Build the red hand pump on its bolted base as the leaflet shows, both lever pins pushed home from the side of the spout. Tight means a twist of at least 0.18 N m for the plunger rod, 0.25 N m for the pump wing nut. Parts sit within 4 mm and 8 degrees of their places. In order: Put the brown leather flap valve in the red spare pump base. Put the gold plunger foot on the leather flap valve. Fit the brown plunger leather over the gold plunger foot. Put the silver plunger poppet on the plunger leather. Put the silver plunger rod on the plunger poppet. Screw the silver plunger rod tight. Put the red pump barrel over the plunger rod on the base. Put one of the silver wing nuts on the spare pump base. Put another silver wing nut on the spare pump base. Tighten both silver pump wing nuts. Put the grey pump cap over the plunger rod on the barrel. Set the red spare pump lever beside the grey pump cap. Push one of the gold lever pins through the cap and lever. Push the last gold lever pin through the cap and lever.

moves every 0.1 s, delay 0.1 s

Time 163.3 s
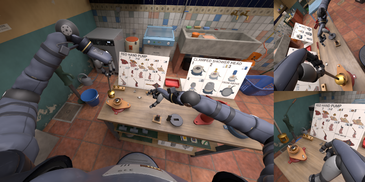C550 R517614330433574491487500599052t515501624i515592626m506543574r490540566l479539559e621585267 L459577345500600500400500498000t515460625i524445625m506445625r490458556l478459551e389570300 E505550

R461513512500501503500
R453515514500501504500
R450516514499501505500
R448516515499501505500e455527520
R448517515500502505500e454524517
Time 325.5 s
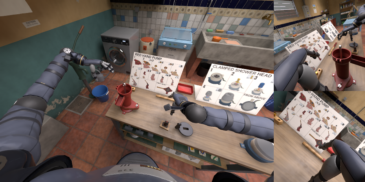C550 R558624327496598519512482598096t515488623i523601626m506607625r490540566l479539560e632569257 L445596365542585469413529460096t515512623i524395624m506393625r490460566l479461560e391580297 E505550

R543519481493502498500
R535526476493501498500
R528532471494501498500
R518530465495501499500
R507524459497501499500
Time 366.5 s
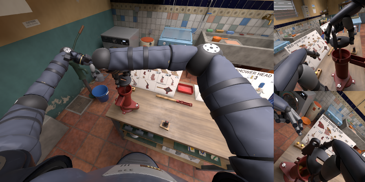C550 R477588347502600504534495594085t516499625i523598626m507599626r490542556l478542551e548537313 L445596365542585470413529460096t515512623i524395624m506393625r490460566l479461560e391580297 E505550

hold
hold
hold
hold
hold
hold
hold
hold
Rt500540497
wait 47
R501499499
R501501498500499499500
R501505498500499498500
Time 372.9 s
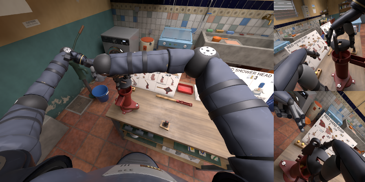C550 R477593346504600504533495594085t515499625i523598626m507599626r490542556l478542551e548540313 L445596365542585470413529460096t515512623i524395624m506393625r490460566l479461560e391580297 E505550

R500512499
R501512499
R501512499i499486502m499475498e500514501
R501512500e500517501
R500510500
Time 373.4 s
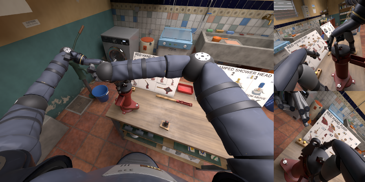C550 R477601346504600504533495594084t515499625i523598626m506599626r490542556l478542551e547547314 L445595365542585470413529460096t515512623i524395624m506393625r490460566l479461560e391580297 E505550

R500508500t500530500i499489502m500481499
R501506499t500510501i500497501m500494500
Rt500499500i500501500m500501500
Rt500498500i500502500m500502500
R501500500t500498500i500502499m500503500
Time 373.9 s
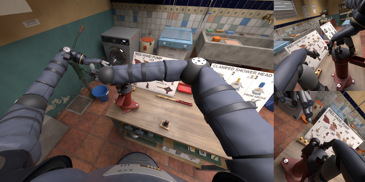C550 R477604346504600504533495594087t516498625i524600626m506600626r490542556l478542551e547549314 L445595365542585470413529460096t515512623i524395624m506393625r490460566l479461560e391580298 E505550

Rt500498500i500502499m500504500
Rt499494499i500504499m500504500r500500503l501498502
Rt499493498i500506498r500499504l500499503
Ri500507498m501502500r500498507l501498506
Rt500498499i500504498r500500504l500499503
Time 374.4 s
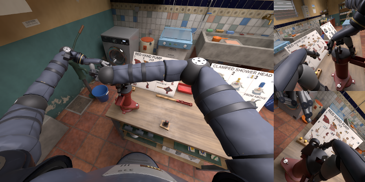C550 R477604346504600504533495594096t515490624i524602625m506605626r490542559l478541553e547549314 L445595365542585470413529460096t515512623i524395624m506393625r490460566l479461560e391580297 E505550

Ri500502500r500501503l501498503
Rr500500502l500499503
Rr500500502
hold
Rr500499501
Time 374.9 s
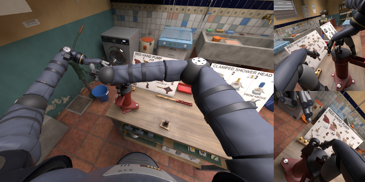C550 R477604346504600504533495594096t515488623i524606624m507606626r490541564l478539559e547549314 L445595365542585470413529460096t515512623i524395624m506393625r490460566l479461560e391580297 E505550

Rr500499501
hold
hold
Rr500500501
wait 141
R500499500 L501499500t500498501i500501500m500501500
R500493500 L506499502t500485502i500509501m500510500
R500486500 L512498506t500483502i500512501m500512500
R502476500 L523497511500499500500i500513500m500512500
R506469499t500510502i500492502m500496500 L535495515500497501500t500491499i500511500m500512500
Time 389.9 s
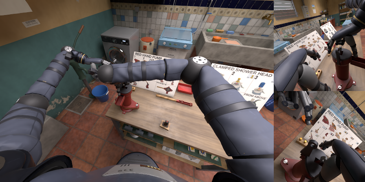C550 R477600346504600504533495594096t515488623i524606624m507606626r490540566l478539559e548546314 L448594367543585470413529460079t515498625i524405626m506403625r490460566l479461560e395579300 E505550

R519473499501498500500t500518502i500483502m500488500 L544495517500493503500t500491499i500511500m500512500
R534484498502496500500e537487499 L548497518500488505500t500488500i500512500m500512500
R547495498503494500500t500512500i500489500m500490500 L551498517500483507500t500487500i500512500m500512500
R553503498503493500500t500511499i500491499m500489499 L553499515500480509500t500489500i500511500m500512500e512495509
R555507497503494500500t500513500i500490500m500489500 L553501514500476511500t500499500i500501500m500502500l500500499
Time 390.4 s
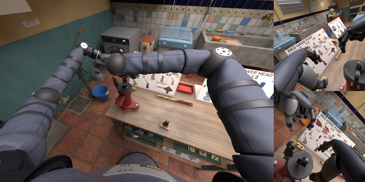C550 R490590346503600508528492596071t515506625i524589626m507594626r490540566l478539559e562540314 L470593376541588476419523446048t515484625i524422625m506420625r490460566l479461560e402579306 E505550

R555507497503494500500t500514500i500489500m500488500 L552504512500472512500t501491498i499505499m500505499r500499498l500500498
R554507497503493499500t500511500i500488500m500488500 L553506506500471512500t500501500i500501500m500501500r500499500l501500500
R554507498503493499500t500503500i500495500m500488500e559501473 L554508501500471512500t501493499i500506499m500506499r500500499l501500499
R555507498503494500500t500502500i500494500m500494500 L552514493500473511500t500501501i500501501m500502501r500500501l500500501
R555506497503494500500t500502500m500494500 L549518485501474511500t500494499i500503499m500503499r500501500l500500499
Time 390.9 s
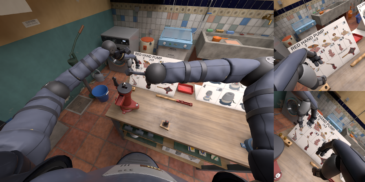C550 R519594345502599514516486598037t515522624i524573626m507576626r490540566l478539559e595543304 L497596381529595491450507413034t515477624i524428625m506427625r490459565l479461559e413574313 E505550

R554506497503493500500t500507499i499494499m500496499r500500499 L545522480501477510500t499502501i500499501m500500501r500500501l500500501
R554507497503493500500t500502500i500499500m500497500r500499500e549506451 L543525478501481508500i500499500
R554507498503494500500r500499500e546505446 L541529480500486506500
R554507498503494500500r500500501e540506443 L540531482500491504500
R554507498503493500500 L538534485500495502500t500501500
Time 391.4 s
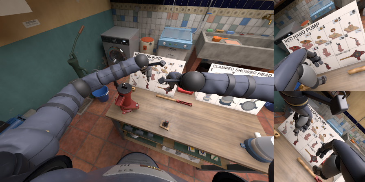C550 R551598344500598520503480598030t515525624i524570626m507570626r490540566l478539559e626547274 L523610372514599500487502401033t515477625i524429625m506429626r490460566l479461560e440578318 E505550

R554506497503493500500t500499500r500501500 L537533487
R550506497503494500500 L534533488
R544505498503495500500 L530528490500500500500
R532504499502497500500 L521520493e520503497
R520502500501498500500 L513512495e511497500
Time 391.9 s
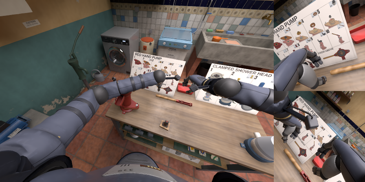C550 R577602344497597525492474596031t515524624i524570626m507570626r490541566l478539559e636551248 L541627365513599500490501401034t515478625i524429625m506429626r490460566l479461560e456584315 E505550

R508500501 L505505498
hold
R499500500
hold
hold
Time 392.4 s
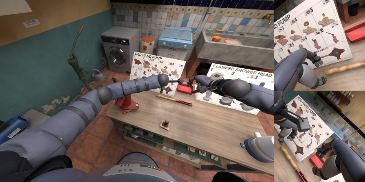C550 R581602344497597526491474596031t515524624i524570626m507570626r490541566l478539559e637551246 L544629365513599500490502401034t515478625i524429625m506429626r490460566l479461560e457583315 E505550

hold
Re500507499 Le499500500
hold
Re500511498 Le499500500
hold
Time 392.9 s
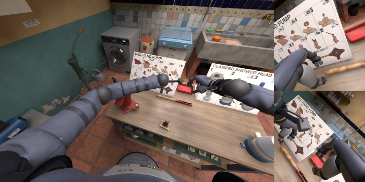C550 R581602343497597526491474596031t515524624i524570626m507570626r490541566l478539559e637552246 L543629365513599500490502401034t515478625i524429625m506429626r490460566l479461560e457583315 E505550

Re499511498
Re500513497
Re500513497
Re499511499
Re499511499
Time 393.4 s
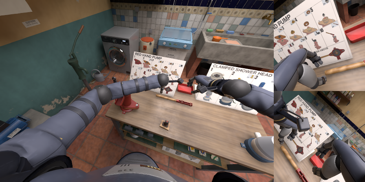C550 R581602343497597526491474596031t515524624i524570626m507570626r490541566l478539559e636558245 L543629365513599500490501401034t515478625i524429625m506429626r490460566l479461560e457583315 E505550

Re499513498 L500500500
Re498514499
Re497515500
Re497517499
Re496519499
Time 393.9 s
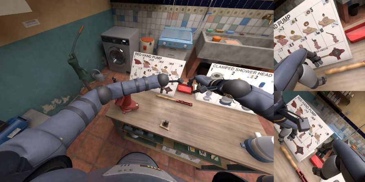C550 R581602344497597526491474596031t515524624i524570626m507570626r490541566l478539559e635567245 L543629365513599500490501401034t515478625i524429625m506429626r490460566l479461560e457583315 E505550

Re495521499
Re493524500
Re491528500
Re489532500
Re485535502
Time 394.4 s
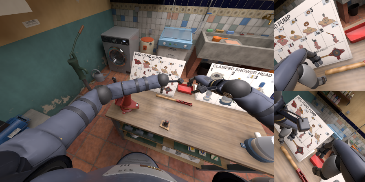C550 R581602344497597526491474596031t515524624i524570626m507570626r490541566l478539559e631581244 L544629365513599500490502401034t515478625i524429625m506429626r490460566l479461560e457583315 E505550

Re482538503
Re480537504
Re485524503
hold
hold
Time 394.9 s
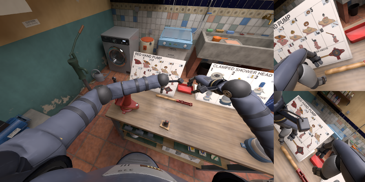C550 R581602344497597526491474596031t515524624i524570626m507570626r490541566l478539559e623595245 L543629365513599500490502401034t515478625i524429625m506429626r490460566l479461560e457583315 E505550

hold
hold
B500500499
B500500488
B500500471
R502500498 L502500499 B500500453
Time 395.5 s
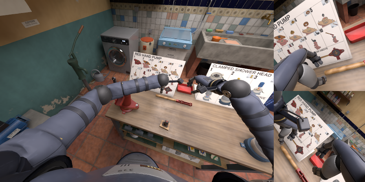C550 R581602343497597526491474596031t515524624i524570626m507570626r490541566l478539559e624595243 L544629365513599500490501401034t515478625i524429625m506429626r490460566l479461560e459583315 E505550

B500500442
L503499499 B500500439
B500500446
B500500460
L497500500 B500500478
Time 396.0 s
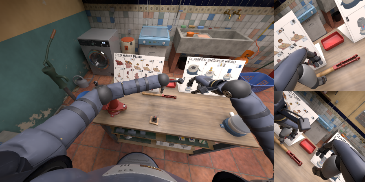C550 R581602343497597526491474596031t515524624i524570626m507570626r490541566l478539559e623595245 L544629365513599500490501401034t515478625i524429625m506429626r490460566l479461560e457583315 E505550

R497500501
L497500501
hold
hold
R500499500
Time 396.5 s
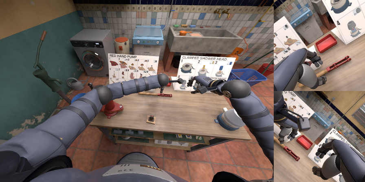C550 R581602343497597526491474596031t515524624i524570626m507570626r490541566l478539559e624595245 L544629365513599500490501401034t515478625i524429625m506429626r490460566l479461560e457583315 E505550

hold
hold
hold
L499505502
L499512505e501498501
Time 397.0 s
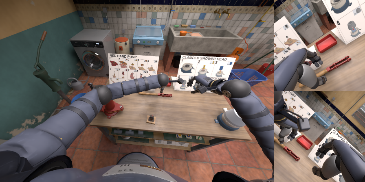C550 R581602343497597526491474596031t515524624i524570626m507570626r490541566l478539559e624595245 L544629365513599500490502401034t515478625i524429625m506429626r490460566l479461560e457583315 E505550

L499523509e503497501
L498531514e506503497
L497537516500499500500e509510493
L497536515
L497527510
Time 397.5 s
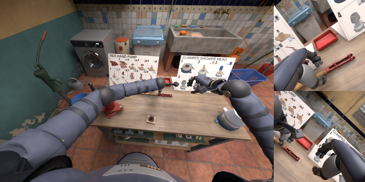C550 R581602344497597526491474596031t515524624i524570626m507570626r490541566l478539559e624595245 L543642370513599500490501400034t515478625i524429625m506429626r490460566l479461560e460585314 E505550

L498515506
L499507503
L500503501
hold
hold
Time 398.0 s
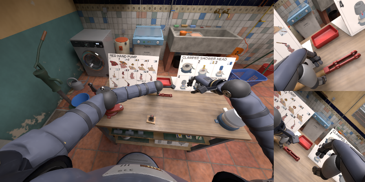C550 R581602344497597526491474596031t515524624i524570626m507570626r490541566l478539559e624595245 L542650374513599500491501400034t515478625i524429625m506429626r490460566l479461560e463587311 E505550

L500503500
L499506500
L500509500
L500510500
L500509499
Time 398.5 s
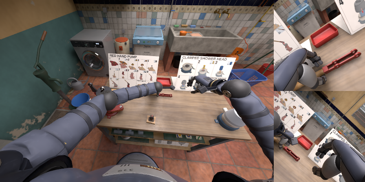C550 R581602343497597526491474596031t515524624i524570626m507570626r490541566l478539559e624595245 L542654374513599500491502400034t515478625i524429625m506429626r490460566l479461560e464589310 E505550

L499507500t500494500i500504500m500505500
L499504500i500505500m500506500
L500502500t500494500i500505500m500506500
Lt500494500i500505500m500506500
Lt500495500i500505500m500506500
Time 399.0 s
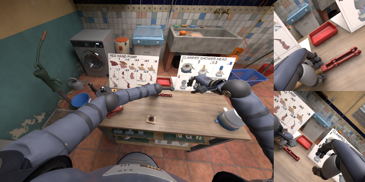C550 R581602344497597526491474596031t515524624i524570626m507570626r490541566l478539559e624595245 L542656374513599501491502400023t515472625i524434625m506435626r490460566l479461560e465589310 E505550

Lt500495500i500505500m500506500
Lt500500499i500505500m500506500
L499502500i500505500m500501500
Lt500497499i500501500m500501499
Lt501487497i499503499m499504498r500500499l500500499
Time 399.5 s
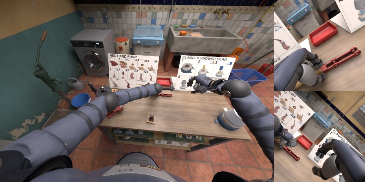C550 R581602344497597526491474596031t515524624i524570626m507570626r490541566l478539559e623595245 L542656374513599501490502400016t515471624i524440626m507440625r490460566l479461560e465589310 E505550

Lt502479494i499506497m499508497r500500497l501500497
Lt503475491i498511496m499511495
Lm499512495r500500497l501499497
L499501500t503478492r500500497l501500497
L499499499
L499496499r500500497l500500498
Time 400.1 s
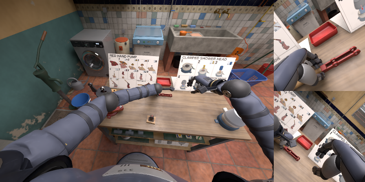C550 R581602344497597526491474596031t515524624i524570626m507570626r490541566l478539559e623595245 L542656374513599501490502400012t515467624i523440625m506440625r490460562l479460556e465590310 E505550

L498489499500500501500
L497480499500501501500r500499497l500500498
L495471497501502502500e486487510
L492464496501504503500t502477492m500511495r500499498l500499498e482483513
L488456496501505504500e478480514
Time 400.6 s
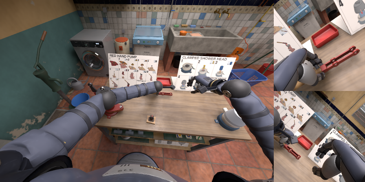C550 R581602343497597526491474596031t515524624i524570626m507570626r490541566l478539559e623595245 L540649373511599501489502401012t515467624i523440625m506440625r490459558l479461553e461587312 E505550

L484452495502506505500r500499498e477478514
L481448495502507506500e475475513
L478447495501506506500i498512496r500499499l500499499e475474511
L476447494501505505500e474474509
L474448494501504503500e473473508
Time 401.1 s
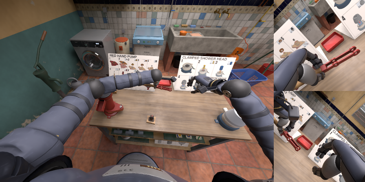C550 R581602343497597526491474596031t515524624i524570626m507570626r490541566l478539559e623595245 L530621370501600504478504403012t515467624i523440626m506440625r490458556l478459551e445572320 E505550

L471450494500502502500
L469451494500501501500
L467452494500502502500
L466453494501504504500
L465454493502507506500e470471498
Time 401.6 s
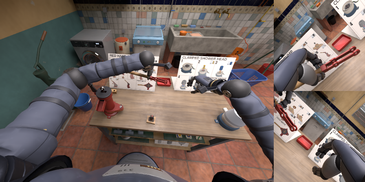C550 R581602343497597526491474596031t515524624i524570626m507570626r490541566l478539559e624595245 L514595367497600505473505404012t515467624i523440626m506440625r490458556l478459551e429560321 E505550

L465455492502509509500e471472496
L465456492503511511500e474473495
L467458492503512511500e475474493
L470463493503511510500e479478493
L474467495503509509500e483480493
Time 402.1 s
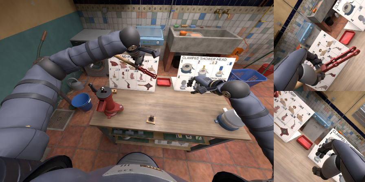C550 R581602343497597526491474596031t515524624i524570626m507570626r490541566l478539559e624595246 L495572363482598513455504411012t515467624i523440626m506440625r490458556l478459551e415546318 E505550

L480474496502507507500
L485481496501505505500
L491488497
L495493499500501501500t501478491i499512495r499499499
hold
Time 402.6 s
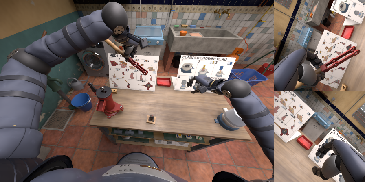C550 R581602344497597526491474596031t515524624i524570626m507570626r490541566l478539559e624595245 L486562361475595518447502415012t515467624i523440626m506440625r490458556l478459551e411542316 E505550

hold
L500499499
hold
hold
hold
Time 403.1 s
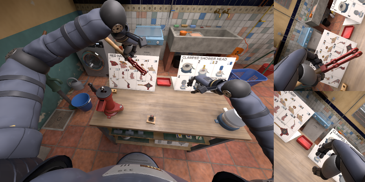C550 R581602343497597526491474596031t515524624i524570626m507570626r490541566l478539559e624595245 L486562361475595518446501416012t514468624i524441625m506440625r490457556l478459551e410542315 E505550

B500500504
B500500514
B500500529
R498499500 L498499500 B500500545
R497499501 L496499500t503477492i498510496 B500500557
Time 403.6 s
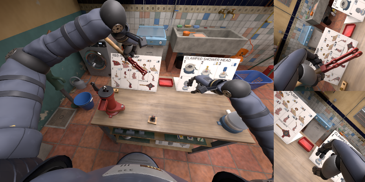C550 R581602344497597526491474596031t515524624i524570626m507570626r490541566l478539559e622595248 L486562361474595518446501416012t514468624i524441625m506440625r490457556l478459551e408542314 E505550

B500500566
B500500571
B500500573
B500500570
L500499499 B500500564
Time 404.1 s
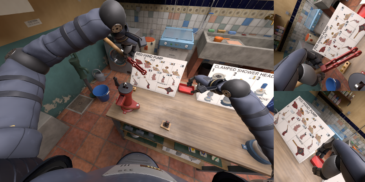C550 R581602344497597526491474596031t515524624i524570626m507570626r490541566l478539559e623595246 L486562361475595518446501416012t514467624i524441625m506440625r490457556l478459551e410542315 E505550

B500500556
L501499499 B500500544
B500500529
B500500513
R503500498 L504499499
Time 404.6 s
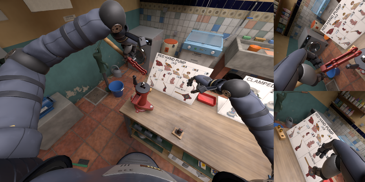C550 R581602344497597526491474596031t515524624i524570626m507570626r490541566l478539559e624595246 L486562361475595518446502416012t514467624i524441625m506440625r490457556l478459551e410542315 E505550

hold
R501500499
hold
hold
R496502504
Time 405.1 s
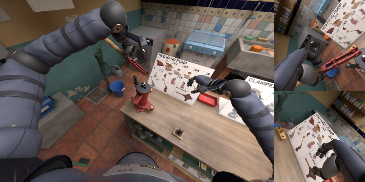C550 R581602343497597526491474596031t515524624i524570626m507570626r490541566l478539559e624595245 L486562361475595518446501416012t514467624i524441625m506440625r490457556l478459551e411542316 E505550

R492505509499499501500
R484509517498499501500
R475512525497499501500
R468515532496498501500
R466516535496498502500 Lt504477492i498511496
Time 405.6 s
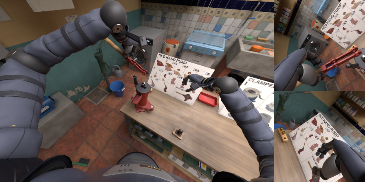C550 R574606350496597523490477597031t515524624i524570626m507570626r490541566l478539559e618599255 L486562361475595518446501416012t514467624i524441625m506440625r490457556l478459551e410542316 E505550

R465517536496498502500
R465517536496498502500
R465517535496498502500
R464517534496498502500
R462517533496498502500 L501501499
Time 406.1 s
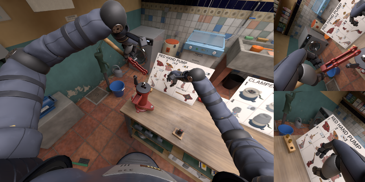C550 R553616371491599513486486598031t515524624i524570626m507570626r490541566l478539559e597604279 L486562361475595518446501416012t515467624i524440625m506440625r490457556l478459551e410542316 E505550

R461516532496498502500 L502502498
R460516531496498502500 L504506496500499500500
R459515529496497503500 L506509495500498501500
R457516527495497503500 L507513494500497501500
R457516525495498503500 L506515495500497501500
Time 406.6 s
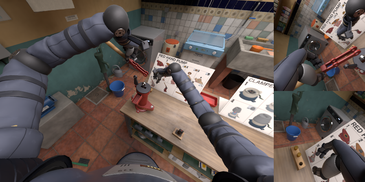C550 R534624386487599504482494598031t515524624i524570626m507570626r490541566l478539559e581601292 L488565360474595517447501415012t515467624i524440625m506440625r490457556l478459551e412543316 E505550

R458519519496499502500 L505517496500498501500
R461521512497499502500 L503517497500498501500
R472524506 L501514498
R485524502500499501500 L499510499
R495522500 L499507500
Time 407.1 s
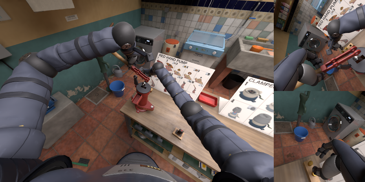C550 R513634394484599496479500598031t515524624i524570626m507570626r490541566l478539559e561596301 L490574358472595516451500413012t515467624i524440625m506440625r490457556l478459551e414547317 E505550

R499515499 L499504500
R500508499
R500503500
hold
hold
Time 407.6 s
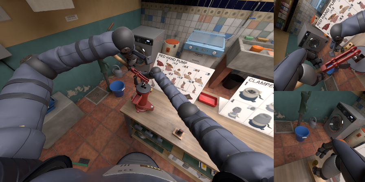C550 R511641394484599496478500598031t515524624i524570626m507570626r490541566l478539559e559597300 L489576359472595516451500413012t515467624i524440625m506440625r490457556l478459551e413548317 E505550

hold
R501504499
R501508499
R501510499
R500509500t500505500i500495500m500495500
R500506500i500494500m500494500
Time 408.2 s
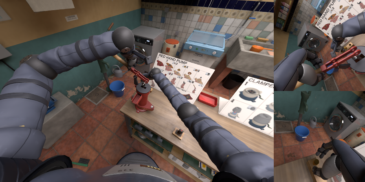C550 R512645394483599496478500598031t515524624i524570626m507570626r490541566l478539559e558598299 L489576359472595516451500413012t515467624i524440625m506440625r490457556l478459551e413548317 E505550

Rt500505500i500494500m500494500
Rt500505500i500494500m500494500
Rt500504500i500494500m500494500
Rt500504500i500494500m500494500
Rt500505500i500494500m500494500
